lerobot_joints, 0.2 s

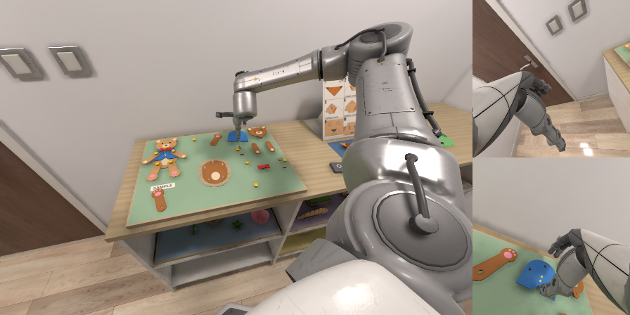R joints 94 80 -105 101 -129 60 -83, 666 -439 68, 19 -8 -98, 78 -59 20, 69, tips 12 8 134, 26 93 135, 7 93 135, -11 43 71. L joints 58 78 -14 122 81 -103 51, 564 368 334, 0 0 -100, -100 0 0, 104, tips 9 10 133, 25 -112 135, 6 -113 135, -11 -113 131. Torso joints 594. Base. Head -35 42. Camera 123 -48 500, 61 -43 -67, -57 -82 0
{"right_j1.pos": 94.3, "right_j2.pos": 80.0, "right_j3.pos": -104.5, "right_j4.pos": 101.4, "right_j5.pos": -129.3, "right_j6.pos": 60.4, "right_j7.pos": -83.3, "right_grip.pos": 66, "right_thumb_x.pos": 11.7, "right_thumb_y.pos": 8.4, "right_thumb_z.pos": 133.6, "right_index_x.pos": 25.5, "right_index_y.pos": 93.3, "right_index_z.pos": 135.4, "right_middle_x.pos": 7.2, "right_middle_y.pos": 93.3, "right_middle_z.pos": 135.4, "right_ring_x.pos": -10.8, "right_ring_y.pos": 43.3, "right_ring_z.pos": 71.1, "left_j1.pos": 58.5, "left_j2.pos": 77.8, "left_j3.pos": -13.6, "left_j4.pos": 121.9, "left_j5.pos": 81.3, "left_j6.pos": -102.9, "left_j7.pos": 50.8, "left_grip.pos": 100, "left_thumb_x.pos": 8.8, "left_thumb_y.pos": 9.9, "left_thumb_z.pos": 133.1, "left_index_x.pos": 24.9, "left_index_y.pos": -112.5, "left_index_z.pos": 134.8, "left_middle_x.pos": 6.5, "left_middle_y.pos": -112.6, "left_middle_z.pos": 135.3, "left_ring_x.pos": -11.4, "left_ring_y.pos": -113.3, "left_ring_z.pos": 131.3, "t1.pos": 594.3, "forward.pos": 0.0, "left.pos": 0.0, "turn_left.pos": 0.0, "pan.pos": -35.1, "tilt.pos": 42.0}

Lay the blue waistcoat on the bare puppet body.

{"right_j1.pos": 94.1, "right_j2.pos": 79.9, "right_j3.pos": -104.5, "right_j4.pos": 101.7, "right_j5.pos": -129.9, "right_j6.pos": 60.7, "right_j7.pos": -82.6, "right_grip.pos": 66, "right_thumb_x.pos": 11.6, "right_thumb_y.pos": 9.5, "right_thumb_z.pos": 133.5, "right_index_x.pos": 25.5, "right_index_y.pos": 93.1, "right_index_z.pos": 135.4, "right_middle_x.pos": 7.1, "right_middle_y.pos": 93.3, "right_middle_z.pos": 135.3, "right_ring_x.pos": -10.8, "right_ring_y.pos": 43.7, "right_ring_z.pos": 70.9, "left_j1.pos": 58.5, "left_j2.pos": 77.8, "left_j3.pos": -13.6, "left_j4.pos": 121.9, "left_j5.pos": 81.3, "left_j6.pos": -102.9, "left_j7.pos": 50.8, "left_grip.pos": 100, "left_thumb_x.pos": 8.8, "left_thumb_y.pos": 9.9, "left_thumb_z.pos": 133.1, "left_index_x.pos": 24.9, "left_index_y.pos": -112.5, "left_index_z.pos": 134.8, "left_middle_x.pos": 6.5, "left_middle_y.pos": -112.6, "left_middle_z.pos": 135.3, "left_ring_x.pos": -11.4, "left_ring_y.pos": -113.3, "left_ring_z.pos": 131.3, "t1.pos": 594.3, "forward.pos": 0.0, "left.pos": 0.0, "turn_left.pos": 0.0, "pan.pos": -35.0, "tilt.pos": 42.0}
